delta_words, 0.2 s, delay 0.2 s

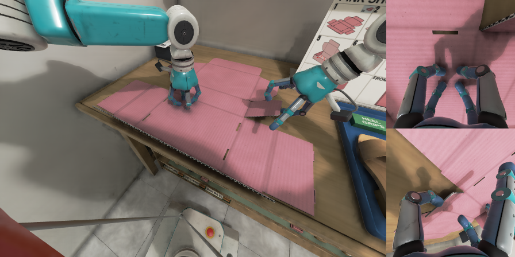R 235 250 284, -40 89 22, -78 -46 43, 40, tips 0 -26 109, 96 0 109, 0 28 111, -96 0 108. L -27 295 356, 0 100 2, -28 -2 96, 31, tips 0 24 120, 21 0 120, 0 -21 119, -21 0 120. Base. Head 22 51. Camera 307, 0 78 63, 100 0 0

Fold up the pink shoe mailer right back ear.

R left 8 up 14 away 5 tipaway 1 tipleft 3 close 1t500501501i500500500m500501500r501500501 L down 17 near 4 tipnear 1 open 13t500505503i508500503m500492503r492500503 B500500500 E499500
